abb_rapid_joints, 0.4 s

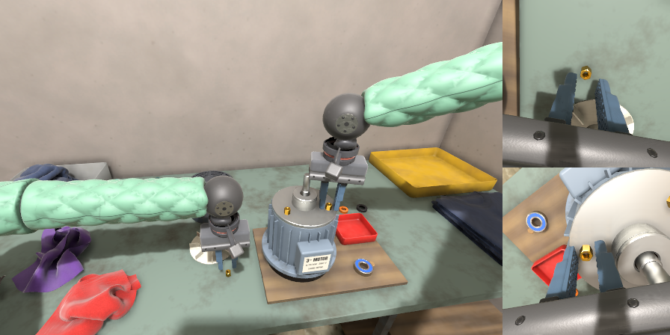R joints -13 122 13 137 110 -66 82, 504 -368 208, 0 0 -100, 53 85 0, 21. L joints 87 18 -96 117 84 -85 87, 555 -128 47, 0 0 -100, 22 98 0, 23. Torso joints 624. Camera 146 -37 568, 81 -31 -50, -36 -93 0
T_ROB_R: MoveAbsJ [-13.0,122.3,12.7,137.3,110.5,-65.6,82.2], vmax, fine, tool0;
T_ROB_R: g_MoveTo 21.0;
T_ROB_L: MoveAbsJ [87.4,17.7,-95.9,117.2,84.4,-85.1,87.1], vmax, fine, tool0;
T_ROB_L: g_MoveTo 23.0;
Set_torso [624.0];

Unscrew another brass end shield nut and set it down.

T_ROB_R: MoveAbsJ [-11.2,127.6,8.6,137.2,113.2,-60.3,116.8], vmax, fine, tool0;
T_ROB_L: MoveAbsJ [87.4,17.7,-95.9,117.2,84.4,-85.2,87.1], vmax, fine, tool0;
